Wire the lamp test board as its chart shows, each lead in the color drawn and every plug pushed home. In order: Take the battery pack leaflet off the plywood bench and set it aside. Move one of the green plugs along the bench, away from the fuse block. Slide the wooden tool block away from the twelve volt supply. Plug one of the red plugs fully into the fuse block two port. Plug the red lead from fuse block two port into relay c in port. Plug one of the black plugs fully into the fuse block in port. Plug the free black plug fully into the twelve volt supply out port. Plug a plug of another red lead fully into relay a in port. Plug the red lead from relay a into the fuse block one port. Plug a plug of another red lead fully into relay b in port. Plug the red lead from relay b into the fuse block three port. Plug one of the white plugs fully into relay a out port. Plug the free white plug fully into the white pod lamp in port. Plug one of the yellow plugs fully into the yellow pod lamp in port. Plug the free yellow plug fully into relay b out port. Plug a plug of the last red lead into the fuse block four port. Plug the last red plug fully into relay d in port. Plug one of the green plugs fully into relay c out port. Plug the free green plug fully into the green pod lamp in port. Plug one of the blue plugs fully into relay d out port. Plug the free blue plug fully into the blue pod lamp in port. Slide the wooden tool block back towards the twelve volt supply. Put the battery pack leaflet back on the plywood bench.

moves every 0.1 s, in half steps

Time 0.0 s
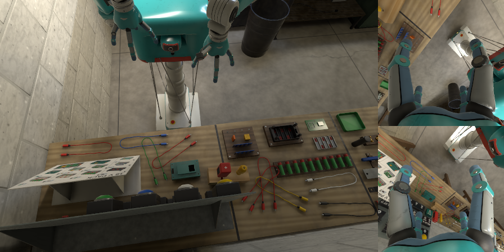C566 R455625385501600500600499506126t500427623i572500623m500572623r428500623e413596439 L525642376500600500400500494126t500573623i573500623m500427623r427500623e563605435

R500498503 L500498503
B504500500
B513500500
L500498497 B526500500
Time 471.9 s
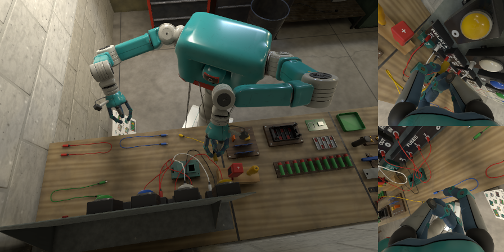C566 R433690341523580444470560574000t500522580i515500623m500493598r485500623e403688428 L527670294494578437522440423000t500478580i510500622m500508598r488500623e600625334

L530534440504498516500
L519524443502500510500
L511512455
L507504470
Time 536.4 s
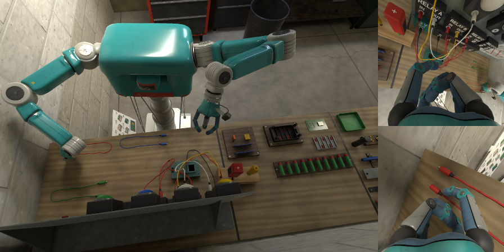C566 R349743321441580514577561482000t500522580i515500623m500492598r485500623e331670358 L516668319482580443476440424000t500478580i515500623m500507598r485500623e587632388

hold
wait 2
R497498500
R494502500499502499500
R492504500
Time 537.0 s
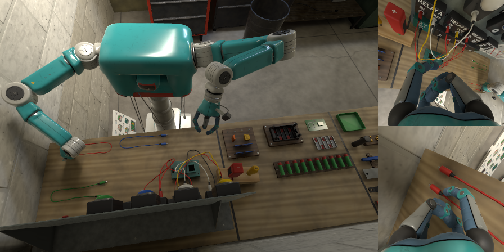C566 R348743321441580514578560481000t500522580i515500623m500493598r485500623e331670358 L516668319482580443476440424000t500478580i515500623m500508598r485500623e587632388

R490504499500502500500
R491504497
R493504499
R492504500501502499500
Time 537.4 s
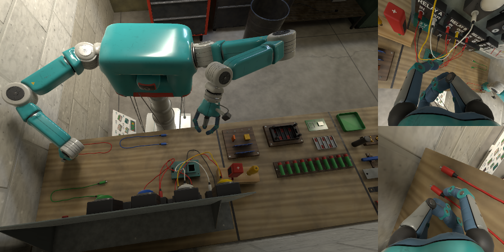C566 R347745320441580514577560481000t500522580i515500623m500492598r485500623e331671358 L516668319482580443476440424000t500478580i515500623m500507598r485500623e587632388

R490504499
R490504499500502500500
R492504500
R493504499500502500500
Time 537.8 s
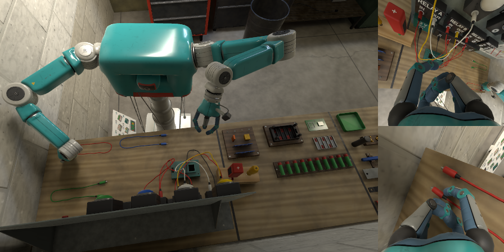C566 R345746320442580515577560480000t500522580i515500623m500493598r485500623e330672359 L516668319482580443476440424000t500478580i515500623m500507598r485500623e587632388

R493506499
R496508499
R497508500
R499508501
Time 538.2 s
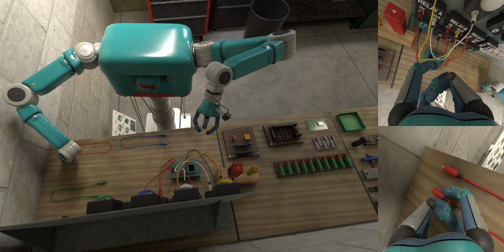C566 R344748319442580516577560480000t500522580i515500623m500493598r485500623e331673359 L516668319482580443476440424000t500478580i515500623m500508597r485500623e587632388

R499508501
R499506501
R500496503
Ri499500501
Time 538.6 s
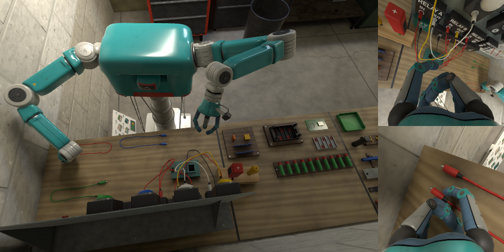C566 R343749319442580516577560479000t500522580i515500623m500493598r485500623e331673359 L516668319482580443476440424000t500478580i515500623m500507598r485500623e587632388

hold
hold
Ri500500499
hold
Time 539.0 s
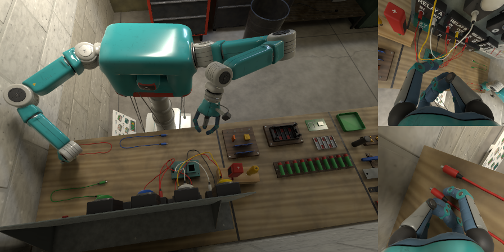C566 R343749319442580516577560480000t500522580i514500624m500493598r485500623e331673359 L516668319482580443476440424000t500478580i515500623m500508598r485500623e587632388

Ri488500496r513500497
Ri485500494r515500494
Ri485500493r516500493
Ri483500490r519500489
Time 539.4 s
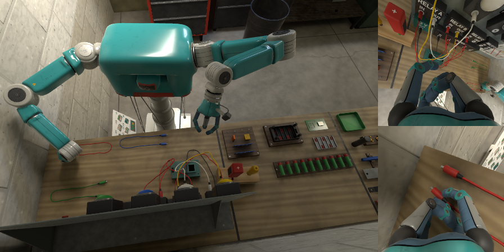C566 R343749319442580516577560479000t500522580i511500623m500492598r488500623e330673359 L516668319482580443476440424000t500478580i515500623m500507598r485500623e587632388

hold
Rr518500489
hold
hold
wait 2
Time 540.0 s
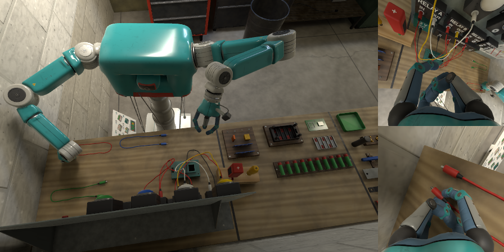C566 R343749319442580516577560479000t500522580i511500623m500493598r489500623e330673359 L516668319482580443476440424000t500478580i515500623m500508598r485500623e587632388

R501478493
R507458482
R517444469497492500500
R526442461496482499500
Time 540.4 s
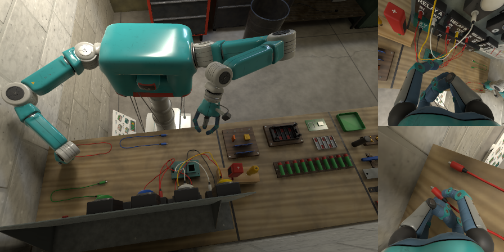C566 R346740314442580513578560482000t500522580i511500623m500493598r489500623e332670358 L516668319482580443476440424000t500478580i515500623m500507598r485500623e587632388

R532450456496474499500
R535460456496470499500
R535466456496468499500
R535466456494466500500
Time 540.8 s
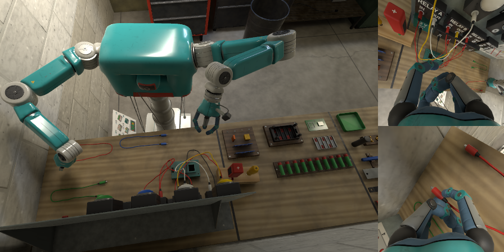C566 R353732304441581497581558498000t500522580i511500623m500493598r489500623e335666355 L516668319482580443476440424000t500478580i515500623m500507598r485500623e587632388

R535466459494466500500
R536466457496466499500
R538470461496468499500
R538474467496468499500
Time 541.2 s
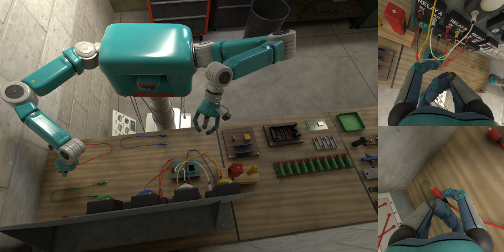C566 R361726294445581480580558516000t500522580i511500623m500492598r489500623e338663353 L516668319482580443476440424000t500478580i515500623m500508597r485500623e587632388

R541480473494466497500
R544484481496466496500
R545490488496468496500e504490499
R548494494496468496500
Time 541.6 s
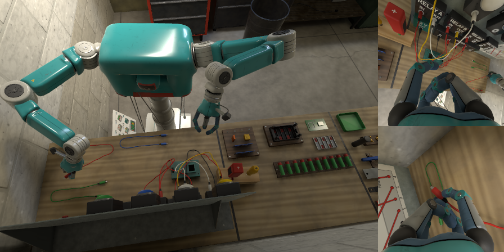C566 R371723290454581465575557534000t500522580i511500623m500493598r489500623e340661352 L516668319482580443476440424000t500478580i515500623m500507598r485500623e587632388

R549498498497466497500
R548498499499466496500
R549500498497468494500
R549500498497468494500
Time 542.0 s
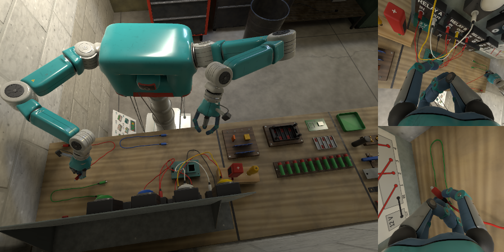C566 R382724289467582453566556550000t500522580i511500623m500493598r489500623e340661352 L516668319482580443476440424000t500478580i515500623m500508598r485500623e587632388

R550500501497466497500
R548498499497466497500
R549498498497468494500
R549500498497468494500e507500496
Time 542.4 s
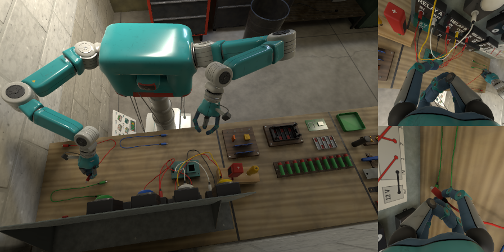C566 R393724288482581445554555564000t500522580i511500623m500493598r489500623e341662351 L516668319482580443476440424000t500478580i515500623m500507598r485500623e587632388

R552502498497468497500e510500493
R561504495497466497500e513506490
R572510492499466496500e521512484
R579516491500468494500e534520477
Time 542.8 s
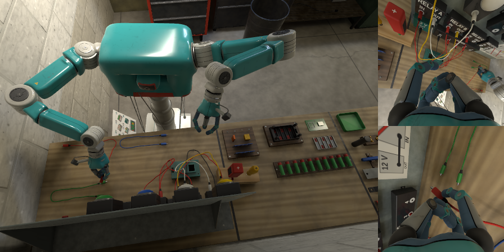C566 R407726286498581441538555574000t500522580i511500623m500493598r489500623e344663349 L516668319482580443476440424000t500478580i515500623m500507598r485500623e587632388

R588520488500470494500e544522473
R589522486499472496500e546522473
R585524476499478496500e559522471
R574524461500486497500e563524472
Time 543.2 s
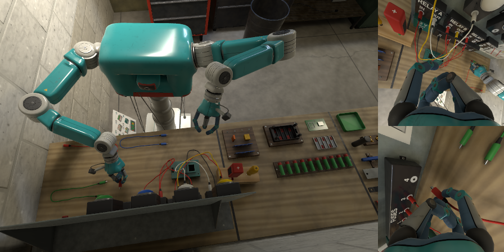C566 R426732282511581442525554580000t500522580i511500623m500492598r489500623e355668343 L516668319482580443476440424000t500478580i515500623m500508597r485500623e587631388

R555518450499492499500
R535512444
R518502453
R507498470
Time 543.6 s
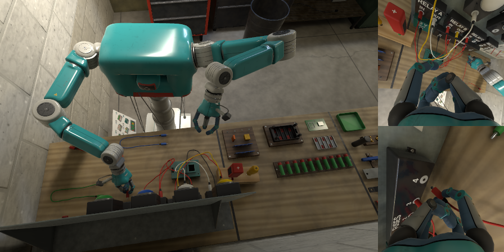C566 R433734271513580442523555580000t500522580i511500623m500493598r489500623e366672339 L516668319482580443476440424000t500478580i515500623m500507598r485500623e587632388

R501496484
R501498493
hold
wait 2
R499496501
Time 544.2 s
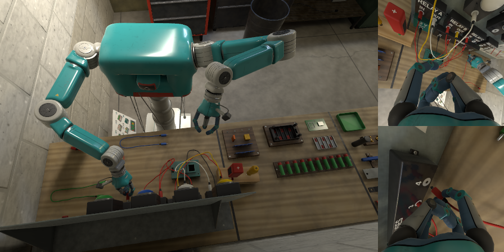C566 R433734269513580442524555580000t500522580i511500623m500493598r489500623e367673338 L516668319482580443476440424000t500478580i515500623m500508597r485500623e587632388

hold
hold
hold
hold
R500496497501498501500
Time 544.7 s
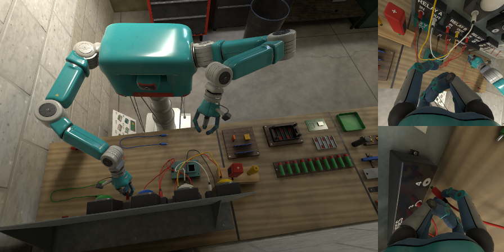C566 R433734269513580442523555580000t500522580i511500623m500493598r489500623e367672338 L516668319482580443476440424000t500478580i515500623m500507598r485500623e587632388

R500496494
R501496493503498500500
R501498493503496500500
R500498492
